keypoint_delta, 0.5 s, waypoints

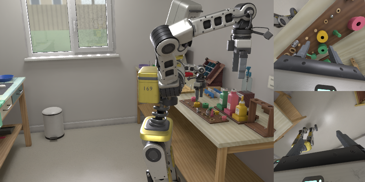R 368 203 920, 0 100 0, -18 0 -98, 110. L 458 590 1826, 0 100 0, 60 0 80, 62. Base. Camera 1534, 0 28 96, 100 1 0

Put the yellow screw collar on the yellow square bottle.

R501501500 L491523518490499506510499493 B500500500
